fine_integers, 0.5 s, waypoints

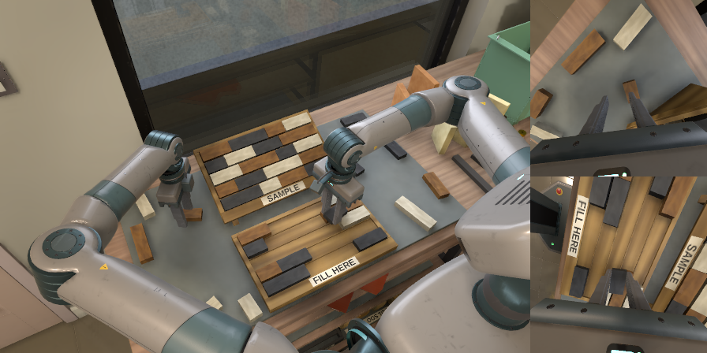R 474 -70 80, 0 -1 -100, 99 17 0, 33. L 663 283 74, -2 0 -100, 83 -56 -1, 48. Base. Camera 13 346 957, 58 -28 -77, -45 -89 -2
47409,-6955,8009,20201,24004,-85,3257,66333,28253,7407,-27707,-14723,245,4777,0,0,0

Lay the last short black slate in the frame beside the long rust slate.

45794,-4287,7645,22219,22235,-83,0,69905,27838,6410,-26549,-16733,44,4777,12,11,3
